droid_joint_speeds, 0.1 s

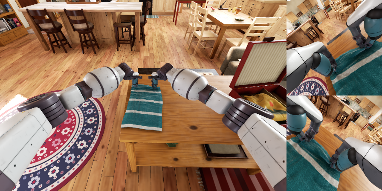R joints 82 24 -68 65 42 -51 36, 944 -93 805, 3 4 -100, 99 16 3, 0, tips 22 47 154, 31 64 155, 7 61 154. L joints 86 22 -74 62 44 -49 38, 949 62 805, 3 -3 -100, -98 18 -4, 0, tips 22 -57 149, 26 -69 154, 6 -65 152. Torso joints 482. Base. Head 0 45. Camera 196 0 1448, 71 0 -71, 0 -100 0

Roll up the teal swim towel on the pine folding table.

[0.00, 0.04, 0.01, 0.09, -0.06, -0.02, 0.06, 1.00, 0.000, 0.000, 0.000, 0.000, 0.000, 0.000, 0.000, 0.000, 0.000, 0.00, 0.05, 0.01, 0.10, -0.07, -0.01, 0.06, 1.00, 0.000, 0.000, 0.000, 0.000, 0.000, 0.000, 0.000, 0.000, 0.000, 0.001, 0.000, 0.000, 0.00, 0.00, 0.00]
